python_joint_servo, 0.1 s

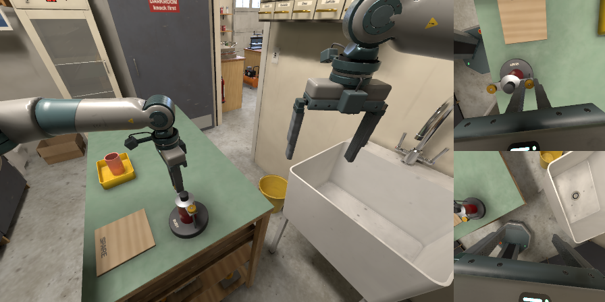R joints 120 42 -92 115 -62 97 -106, 488 -188 1180, 0 0 -100, 0 -100 0, 128. L joints 100 43 -97 117 -83 87 -158, 532 197 995, 0 0 -100, 78 63 0, 24. Torso joints 696. Base. Camera 143 6 1436, 80 6 -60, 7 -100 0
right.servo_j([2.100, 0.727, -1.600, 1.999, -1.077, 1.697, -1.844])
right.gripper.move(0.128)
left.servo_j([1.754, 0.757, -1.686, 2.046, -1.450, 1.516, -2.757])
left.gripper.move(0.024)
torso.move(0.696)
base.move(0.000, 0.000, 0.000)

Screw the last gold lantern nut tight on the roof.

left.servo_j([1.758, 0.758, -1.692, 2.045, -1.448, 1.514, -2.559])
left.gripper.move(0.039)
